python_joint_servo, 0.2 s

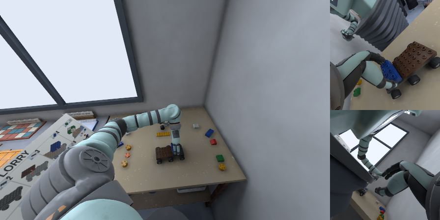R joints -33 33 -11 136 136 -58 -81, 198 -102 156, 29 82 -50, 17 47 87, 35, tips 13 16 104, 18 63 106, 4 64 105. L joints 37 54 -37 91 137 -117 -59, 391 263 66, 0 1 -100, 66 75 1, 58, tips 14 -4 104, 20 -74 105, 5 -75 105. Torso joints 283. Base. Head 40 35. Camera 103 57 623, 58 53 -63, 64 -77 -5
right.servo_j([-0.573, 0.573, -0.195, 2.367, 2.378, -1.014, -1.410])
right.gripper.move(0.035)
right.move_thumb(0.013, 0.016, 0.104)
right.move_index(0.018, 0.063, 0.106)
right.move_middle(0.004, 0.064, 0.105)
left.servo_j([0.652, 0.948, -0.643, 1.583, 2.399, -2.037, -1.037])
left.gripper.move(0.058)
left.move_thumb(0.014, -0.004, 0.104)
left.move_index(0.020, -0.074, 0.105)
left.move_middle(0.005, -0.075, 0.105)
torso.move(0.283)
base.move(0.000, 0.000, 0.000)
head.move(0.698, 0.612)

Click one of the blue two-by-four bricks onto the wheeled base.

right.move_thumb(0.013, 0.015, 0.104)
left.servo_j([0.646, 0.935, -0.646, 1.570, 2.386, -2.038, -1.052])
left.gripper.move(0.043)
left.move_thumb(0.016, -0.037, 0.098)
left.move_index(0.019, -0.057, 0.104)
left.move_middle(0.005, -0.059, 0.102)
